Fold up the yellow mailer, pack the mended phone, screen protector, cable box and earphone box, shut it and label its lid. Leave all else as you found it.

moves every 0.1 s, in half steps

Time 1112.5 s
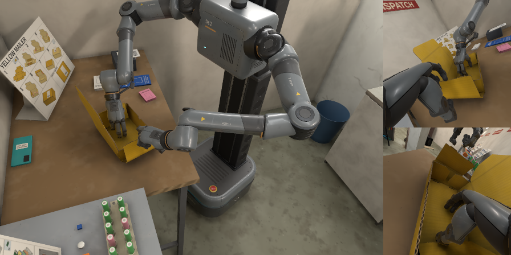C547 R435729463500600499523499403062t516505623i527584625m506584624r487541566e438649568 L472700417475593525588533467030t517486608i527422609m506456575r487459567e590646399

L527506475520464503500
L527510475520464503500
L527510477520466505500
L516508484512478502500e528476503
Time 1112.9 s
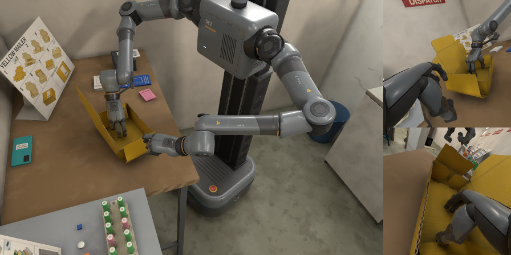C547 R435729463500600499523499403062t516505623i527584625m506584624r487541566e438649568 L479701413465588531592538495030t517486608i527422609m506456575r487459567e601643401

L504504493504492499500e508488501
Le502498501
L494504500500500500500
hold
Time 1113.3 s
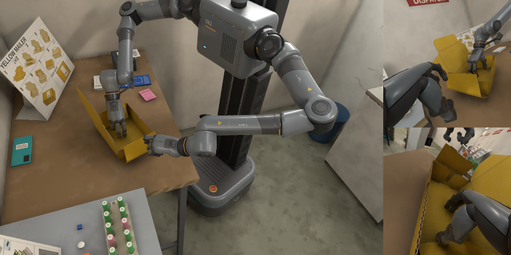C547 R435729463500600499523499403062t516505623i527584625m506584624r487541566e438649568 L479701413464588531592539497030t517486608i527422609m506456575r487459567e602641401

L496502499
hold
Lt500501502i500498504m500500502
Lt500506510i501490512m500497517
Lt500516514i501480514m500478539
Lt500522511i502480510m500455545
